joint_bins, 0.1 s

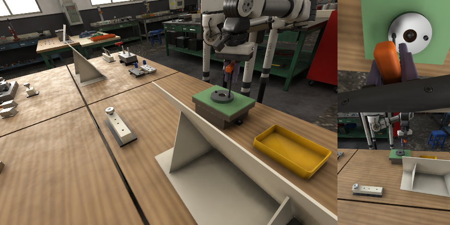R joints -105 100 74 118 -107 -99 153, 531 285 174, 0 1 -100, 19 -98 -1, 17. Torso joints 627. Base. Camera 1045 574 429, -49 -66 -56, -75 65 -11

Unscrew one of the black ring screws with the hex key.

128 128 129 128 128 129 121 1 128 128 128 128
